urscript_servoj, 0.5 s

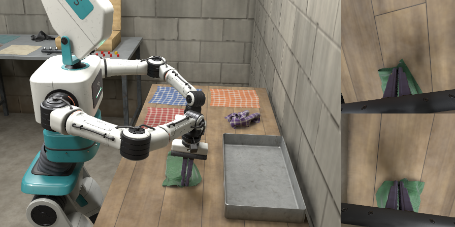R joints 85 32 -94 89 91 -86 -29, 476 -150 15, -10 1 -100, -99 9 10, 4. L joints 88 15 -100 75 100 -86 -37, 471 59 16, -19 2 -98, 98 -9 -19, 5. Torso joints 329. Base. Camera 432 -1441 876, -1 91 -41, 100 1 0
servoj([1.4820, 0.5669, -1.6360, 1.5481, 1.5867, -1.5012, -0.4979]) # right
rq_move(246) # right
servoj([1.5423, 0.2568, -1.7379, 1.3026, 1.7457, -1.5048, -0.6379]) # left
rq_move(246) # left
set_torso([0.329])
set_base([0.000, 0.000, 0.0000])

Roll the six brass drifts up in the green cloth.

servoj([1.4801, 0.5710, -1.6354, 1.5586, 1.5890, -1.5033, -0.4915]) # right
rq_move(255) # right
servoj([1.5409, 0.2614, -1.7378, 1.3150, 1.7450, -1.5031, -0.6307]) # left
rq_move(243) # left
set_base([0.000, 0.000, 0.0001])
